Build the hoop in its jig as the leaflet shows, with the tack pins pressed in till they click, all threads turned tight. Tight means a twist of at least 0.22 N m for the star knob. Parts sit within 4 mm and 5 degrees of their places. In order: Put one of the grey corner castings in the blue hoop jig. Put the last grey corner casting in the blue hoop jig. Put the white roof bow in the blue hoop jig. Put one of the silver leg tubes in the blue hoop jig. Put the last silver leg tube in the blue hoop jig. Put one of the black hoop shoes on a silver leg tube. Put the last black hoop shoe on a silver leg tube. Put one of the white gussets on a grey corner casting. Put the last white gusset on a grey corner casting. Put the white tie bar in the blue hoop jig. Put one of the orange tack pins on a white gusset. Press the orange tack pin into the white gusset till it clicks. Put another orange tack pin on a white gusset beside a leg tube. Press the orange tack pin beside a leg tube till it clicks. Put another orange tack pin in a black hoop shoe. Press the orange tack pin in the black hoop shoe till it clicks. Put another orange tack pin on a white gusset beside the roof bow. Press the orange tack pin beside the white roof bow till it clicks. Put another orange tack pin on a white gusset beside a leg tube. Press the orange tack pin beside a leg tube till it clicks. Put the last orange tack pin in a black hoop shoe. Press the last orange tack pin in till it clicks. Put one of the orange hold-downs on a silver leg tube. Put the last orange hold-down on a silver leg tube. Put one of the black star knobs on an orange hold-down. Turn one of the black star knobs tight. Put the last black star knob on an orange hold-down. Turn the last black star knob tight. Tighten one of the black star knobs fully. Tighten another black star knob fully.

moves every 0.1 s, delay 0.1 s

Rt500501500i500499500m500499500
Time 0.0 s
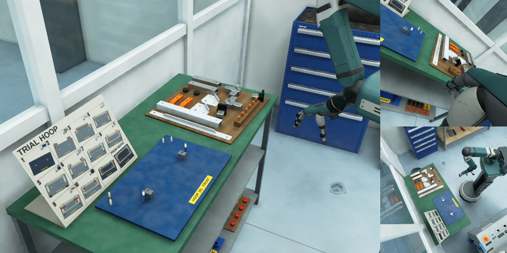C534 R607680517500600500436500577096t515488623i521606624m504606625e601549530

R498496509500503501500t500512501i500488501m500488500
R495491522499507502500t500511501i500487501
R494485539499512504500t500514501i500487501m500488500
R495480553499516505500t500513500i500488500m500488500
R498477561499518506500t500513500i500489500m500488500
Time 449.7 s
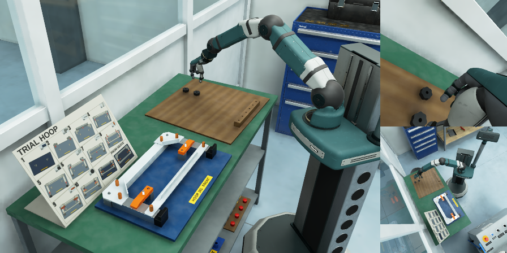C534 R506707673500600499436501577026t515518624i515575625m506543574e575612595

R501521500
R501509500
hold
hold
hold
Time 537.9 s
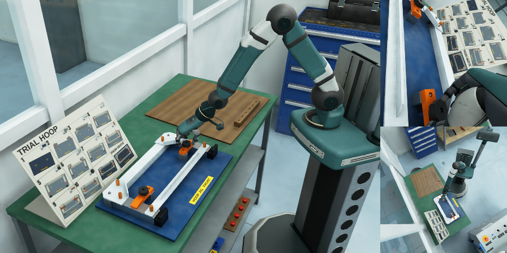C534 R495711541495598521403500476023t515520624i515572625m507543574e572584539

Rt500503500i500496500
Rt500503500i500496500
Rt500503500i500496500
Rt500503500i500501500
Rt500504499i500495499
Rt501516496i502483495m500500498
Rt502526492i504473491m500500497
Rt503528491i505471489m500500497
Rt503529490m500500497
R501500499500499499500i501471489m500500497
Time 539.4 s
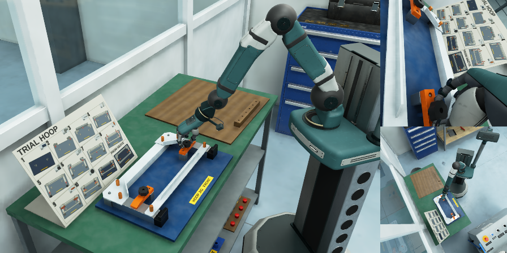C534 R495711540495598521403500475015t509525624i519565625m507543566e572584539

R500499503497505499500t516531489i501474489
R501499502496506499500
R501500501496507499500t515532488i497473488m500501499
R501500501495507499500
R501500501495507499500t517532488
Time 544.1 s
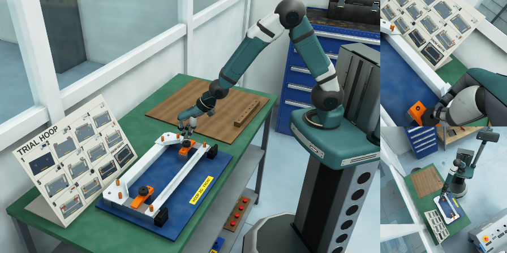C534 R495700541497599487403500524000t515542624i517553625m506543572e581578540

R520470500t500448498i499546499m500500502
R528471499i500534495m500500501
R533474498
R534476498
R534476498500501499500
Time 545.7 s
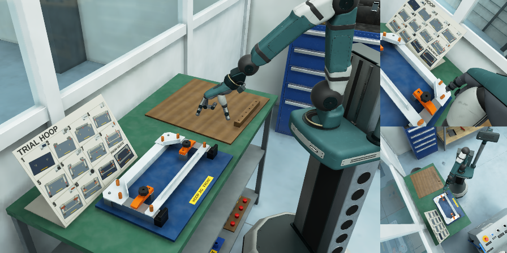C534 R520677540497599487403500525072t515488623i515606624m506543574e617568538

hold
hold
hold
hold
hold
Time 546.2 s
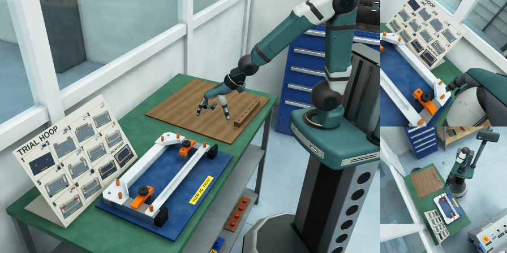C534 R520677540497599487403500525072t515488623i515606624m506543574e617568538

hold
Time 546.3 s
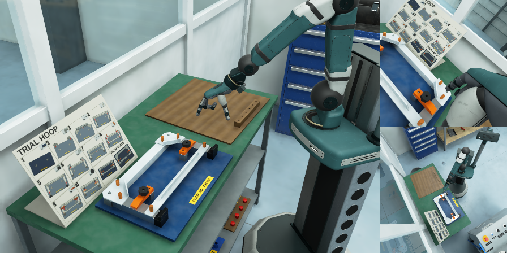C534 R520677540497599487403500525072t515488623i515606624m506543574e617568538

hold
hold
hold
hold
hold
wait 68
done
